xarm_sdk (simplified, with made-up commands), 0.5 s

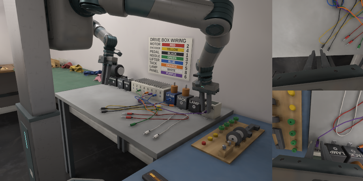R 624 -418 53, 23 0 -97, 0 100 0, 23. L 319 115 156, -23 -3 -97, 13 -99 0, 22. Base. Camera -338 -924 460, 64 72 -28, 75 -66 0
right.set_servo_cartesian([623.8, -417.9, 53.5, -179.9, 13.4, -179.7])
right.set_gripper_position(150)
left.set_servo_cartesian([319.2, 115.1, 155.6, 179.8, 13.3, 7.5])
left.set_gripper_position(145)
base.move(0.0, 0.0, 0.0)

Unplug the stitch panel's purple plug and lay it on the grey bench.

right.set_servo_cartesian([627.2, -417.4, 49.1, -179.9, 13.4, -179.8])
left.set_servo_cartesian([319.2, 115.0, 155.6, 179.8, 13.4, 7.4])
base.move(0.0, -0.2, 0.0)
